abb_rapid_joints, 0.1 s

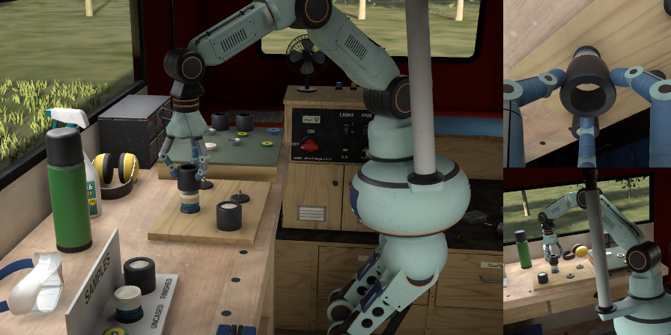R joints -36 37 72 -5 66 -165, 477 349 124, 0 -1 -100, -92 -40 1, 52, tips 0 -33 146, 30 17 146, -29 17 147. Torso joints 275. Base. Camera 184 1693 609, 10 -94 -33, -99 -11 0
MoveAbsJ [-36.2,36.9,71.6,-5.3,65.6,-165.4], vmax, fine, tool0;
g_MoveTo 51.9;
Set_thumb [0.0,-33.3,146.3];
Set_index [30.0,17.4,146.2];
Set_middle [-29.4,16.8,146.6];
Set_torso [274.8];
Set_base [0.0,0.0,0.0];

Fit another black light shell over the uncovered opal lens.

MoveAbsJ [-36.2,37.5,72.0,-5.4,64.5,-165.3], vmax, fine, tool0;
g_MoveTo 36.9;
Set_thumb [0.0,-20.6,142.2];
Set_index [14.7,8.0,141.2];
Set_middle [-14.0,6.3,140.6];
Set_base [-0.1,0.2,0.0];
